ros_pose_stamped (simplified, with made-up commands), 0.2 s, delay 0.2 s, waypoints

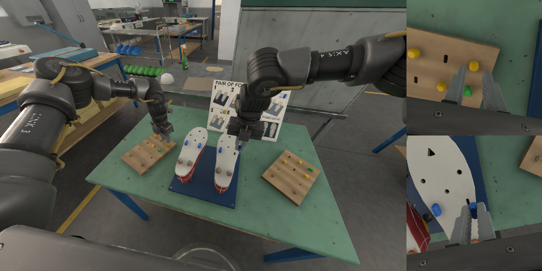R 486 -70 196, 0 0 -100, -11 -99 0, 11. L 594 294 61, 0 0 -100, -44 -90 0, 25. Base. Camera 131 13 593, 70 12 -71, 16 -99 0
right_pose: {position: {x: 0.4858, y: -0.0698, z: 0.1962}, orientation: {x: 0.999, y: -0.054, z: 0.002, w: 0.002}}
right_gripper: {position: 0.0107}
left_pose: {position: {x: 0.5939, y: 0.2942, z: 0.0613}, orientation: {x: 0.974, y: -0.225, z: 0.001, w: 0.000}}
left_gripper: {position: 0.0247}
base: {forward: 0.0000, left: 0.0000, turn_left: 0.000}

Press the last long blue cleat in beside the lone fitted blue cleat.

right_pose: {position: {x: 0.4808, y: -0.0588, z: 0.1950}, orientation: {x: 0.999, y: -0.054, z: 0.001, w: 0.002}}
right_gripper: {position: 0.0000}
left_pose: {position: {x: 0.5940, y: 0.2939, z: 0.0593}, orientation: {x: 0.974, y: -0.225, z: 0.002, w: 0.000}}
base: {forward: 0.0000, left: 0.0000, turn_left: -0.001}
